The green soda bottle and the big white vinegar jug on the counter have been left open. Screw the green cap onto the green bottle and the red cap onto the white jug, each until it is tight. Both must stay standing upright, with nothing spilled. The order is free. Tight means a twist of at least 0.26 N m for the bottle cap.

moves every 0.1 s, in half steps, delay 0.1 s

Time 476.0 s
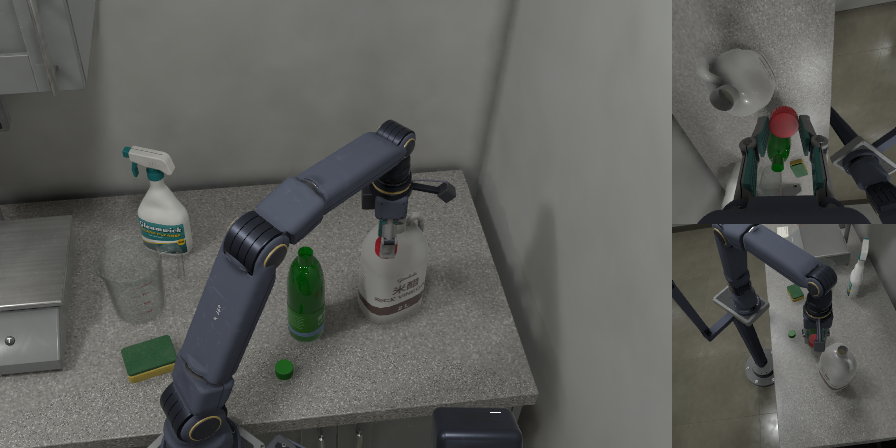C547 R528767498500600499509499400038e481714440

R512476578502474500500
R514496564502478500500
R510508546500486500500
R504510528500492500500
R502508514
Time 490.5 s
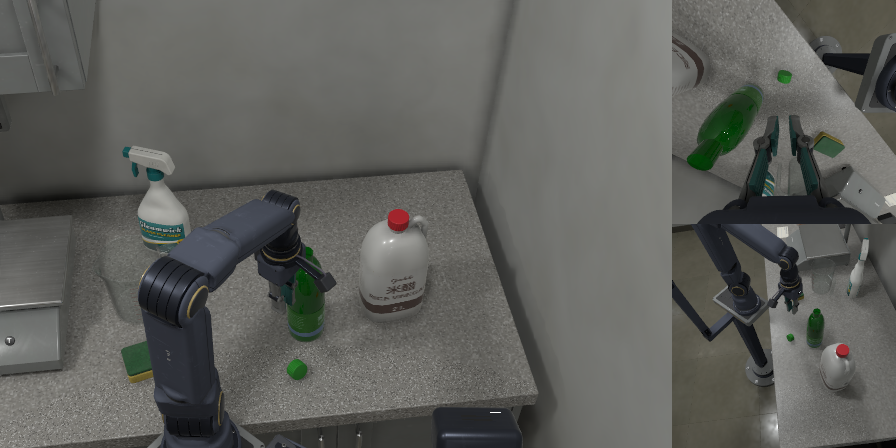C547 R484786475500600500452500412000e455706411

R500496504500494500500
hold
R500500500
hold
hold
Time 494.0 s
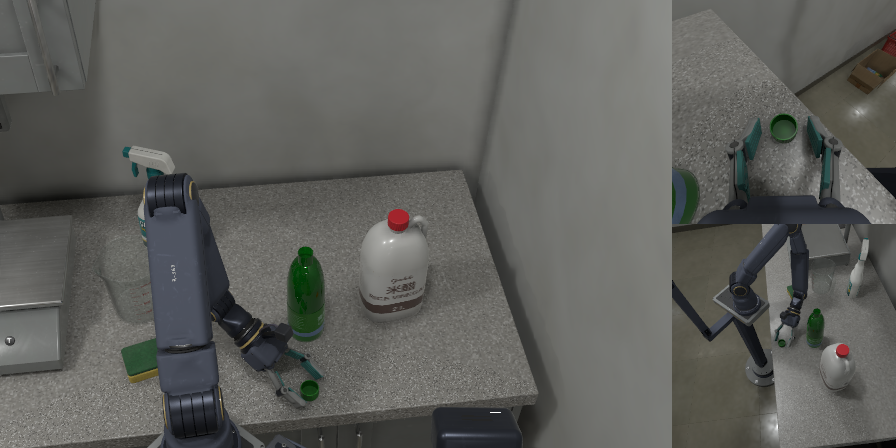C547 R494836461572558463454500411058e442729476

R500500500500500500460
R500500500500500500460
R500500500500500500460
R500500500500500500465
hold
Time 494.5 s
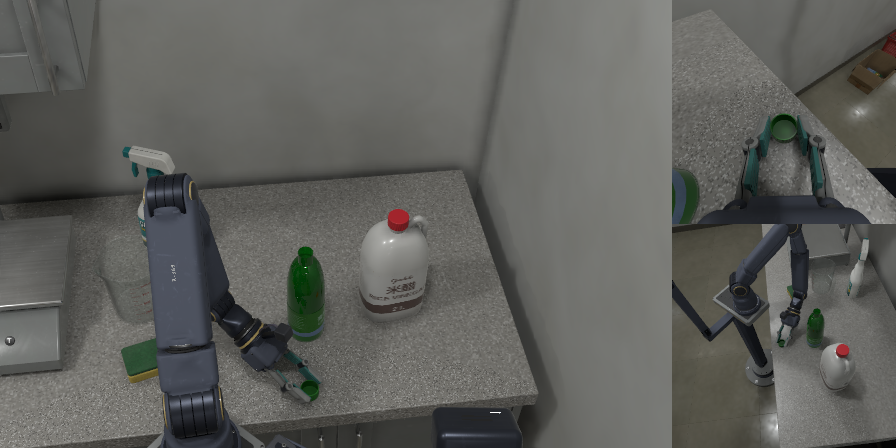C547 R494836461572558463454500411034e442730476

hold
hold
hold
hold
hold
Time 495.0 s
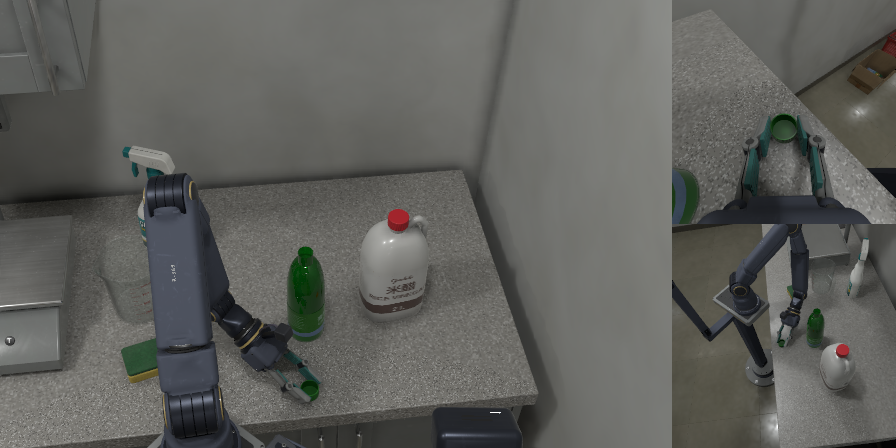C547 R494836461572558463454500411033e442730476

R500498500
R500494500502500502500
R500492498506500508500
R502492498510500518500
R504490500518500534500
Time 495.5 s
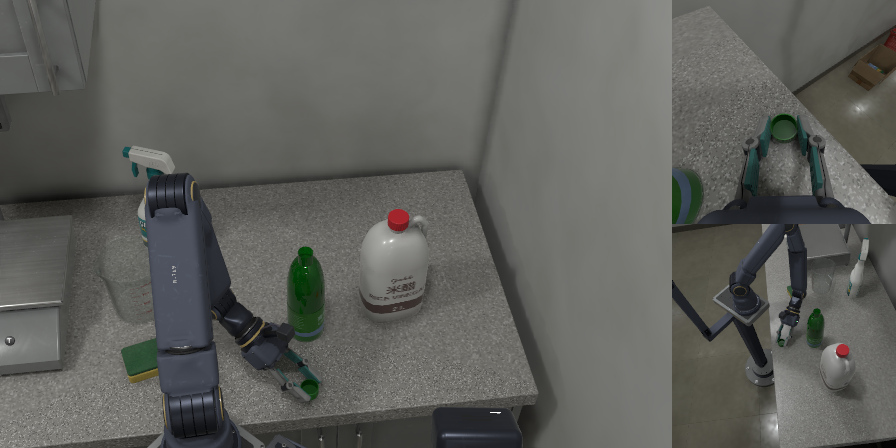C547 R494835461568565466455500411033e445724471

R504488498524500546500
R504490500524500550500
R504494502516500532500
hold
hold
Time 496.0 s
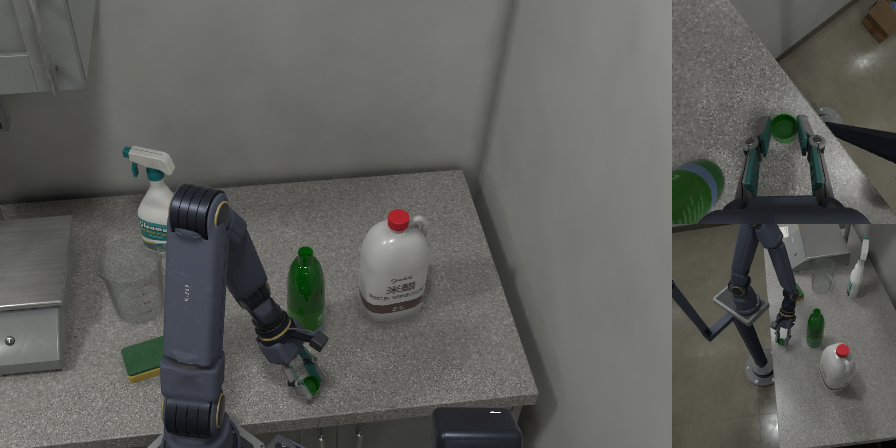C547 R495833461543587478454500411033e457712452

R500500502
hold
R502500500500500502500
R508498504504500508500
R516496508508500518500
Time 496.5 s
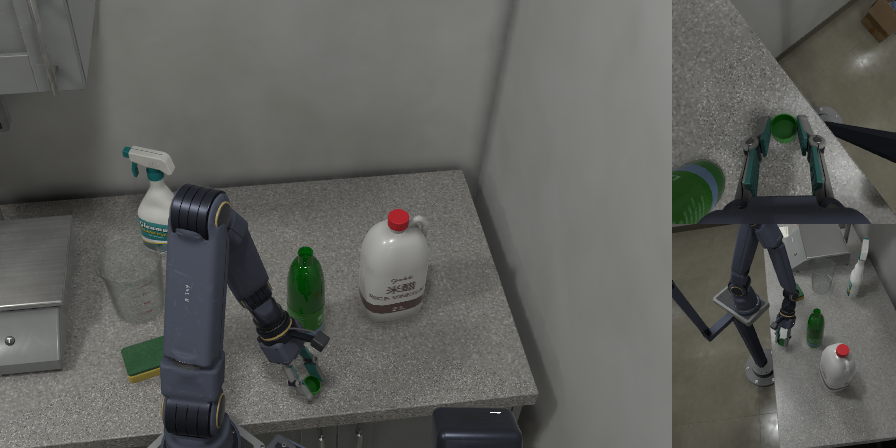C547 R496832461541589479454500411033e458712451

R528494512514500528500
R538494516518500536500
R544494516520500540500
R548494514520498540500
R552494514522498538500
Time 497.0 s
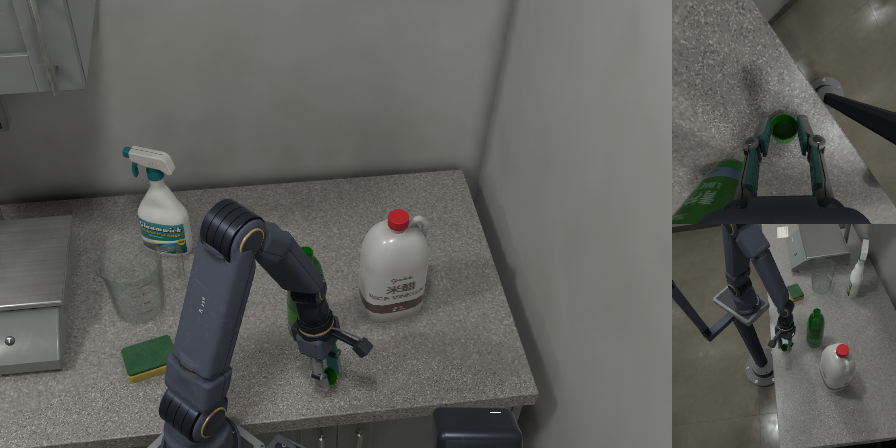C547 R508831466505600496454499411033e474711440

R556494514522492544500e586524470
R566494514524482552500
R572496516526474558500
R574498514522468558500
R572502512516466548500
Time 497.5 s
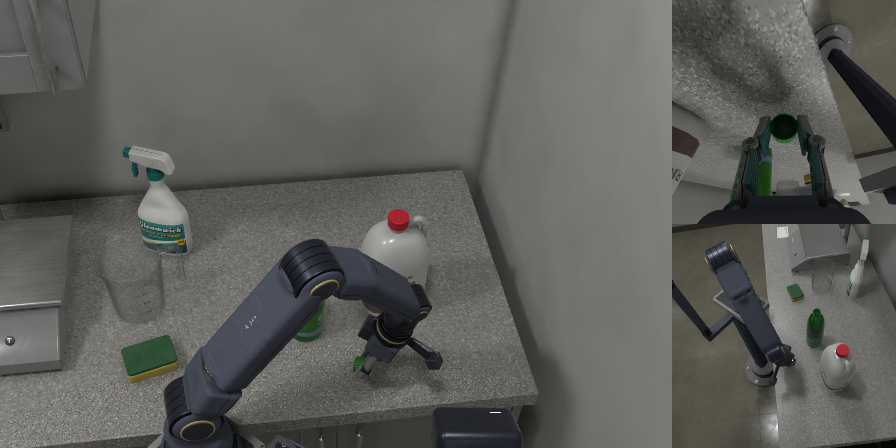C547 R527829470455588511475499403033e504726432

R568504508508464534500
R560506508502462518500
R552510508500462506500
R544514508498466500500
R536516506498472498500
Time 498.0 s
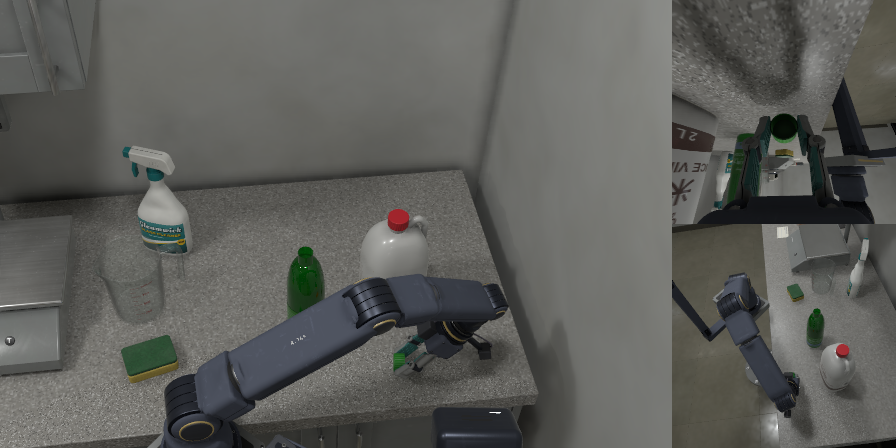C547 R542831472442582496508500400033e520747438

R526518504498480498500
R518520504500490500500
R510518502500496500500
R504512500
R502508500500500498524
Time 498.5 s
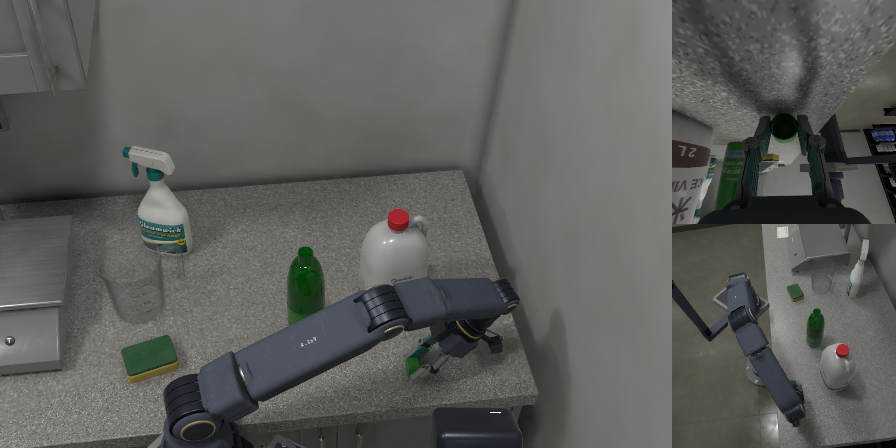C547 R546835473443582491516500401033e523754442

hold
hold
hold
hold
hold
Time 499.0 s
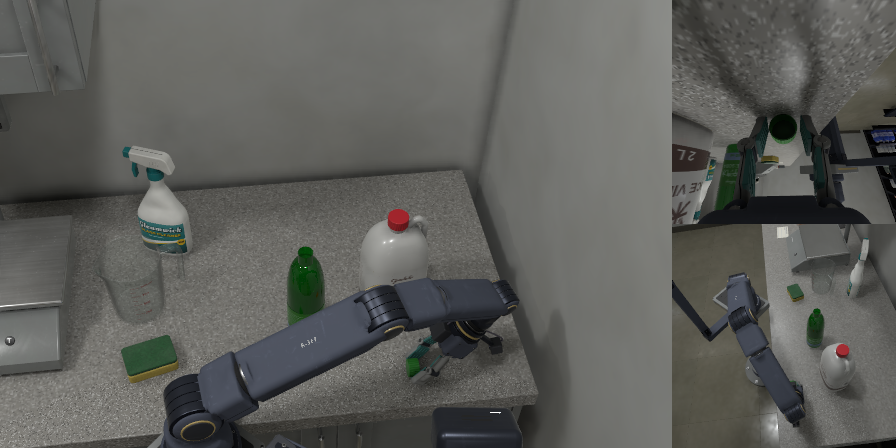C547 R546836473443582491516500401049e523754442

hold
hold
hold
hold
R500498500
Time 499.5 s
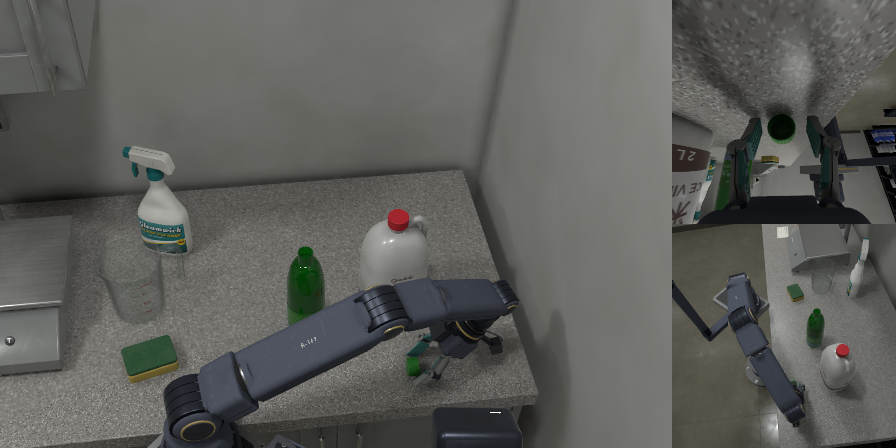C547 R546836473443582491516500401057e523754442

R500496500500500498503
R498494500500500490503
R498492500502500478503
R496486500506500462503
R496484500508500450503
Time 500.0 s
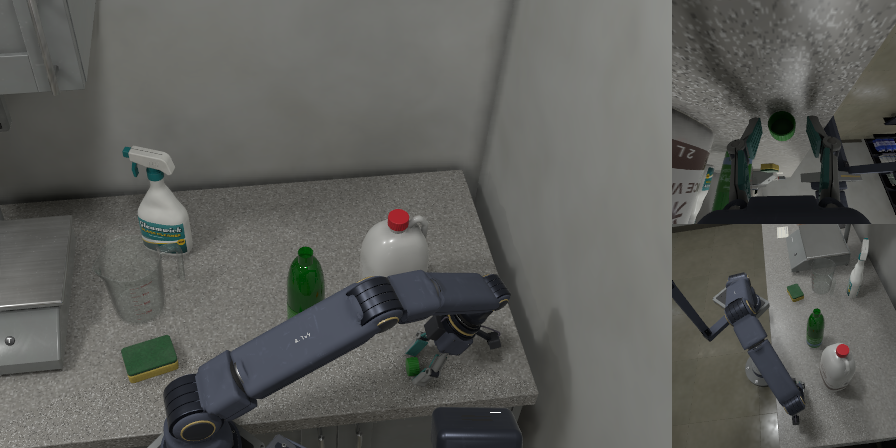C547 R545834473458591493516500401060e517743440

R496482500510500440500
R494482500510500434500
R494484500510500434500
R494486500510500436500
R494490500508500450500
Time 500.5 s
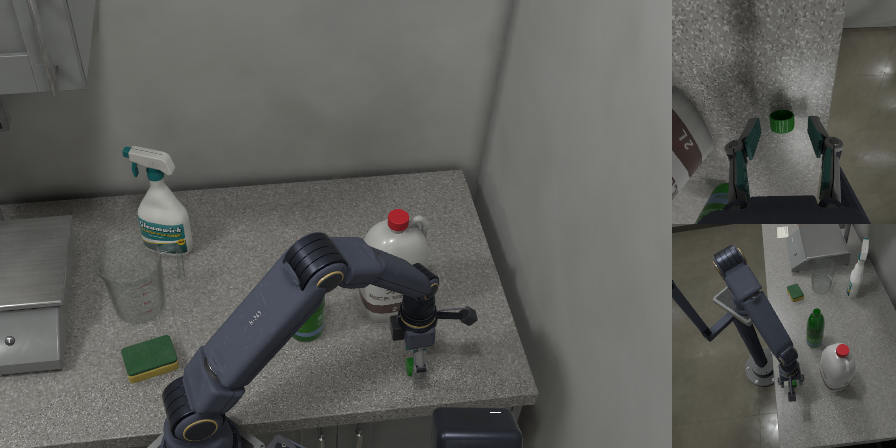C547 R544829473517598502515499401060e493719439

R496494502506500464500
R498496500504500470500
R498498500504500472500
R496500500504500474500
R496500500504500476500
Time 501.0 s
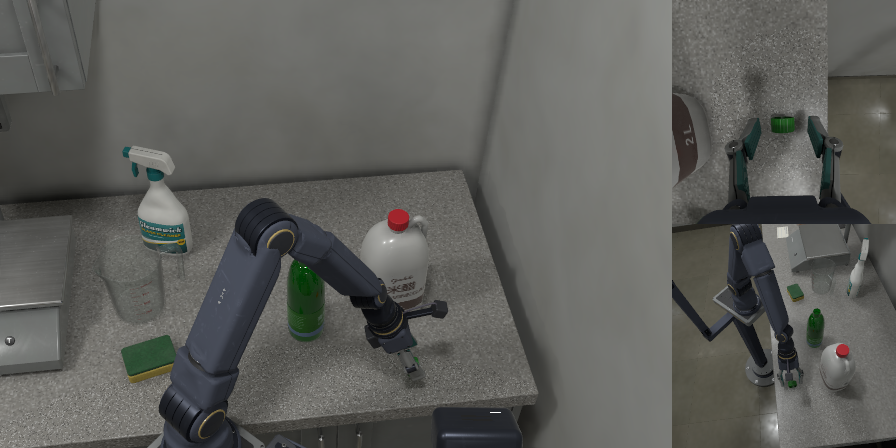C547 R543828473546589507515500401060e477717452

R496498500502500476500
R498496502502500476500
R500494502504500474500
R500494500504502474500e430558576
R500498500504502468500e424580580
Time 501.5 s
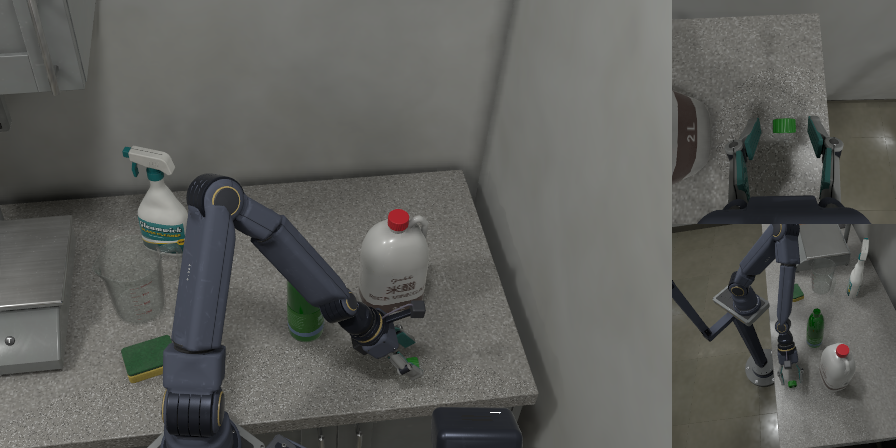C547 R542828473565576510515500401060e456729476

R498500500504500460500
R498498500504500466500
R500500500502500480500
R500504500500500492500
R500504498
